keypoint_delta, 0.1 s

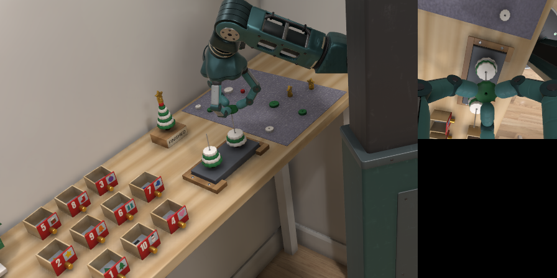R -57 619 1028, 0 100 0, 54 0 -84, 24, tips 0 -22 136, 17 10 137, -17 10 136. Base. Camera 1592, -10 55 83, 99 17 0

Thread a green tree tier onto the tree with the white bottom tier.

R499503501509500487493500512t500503499i497497497m503497498 B500500500
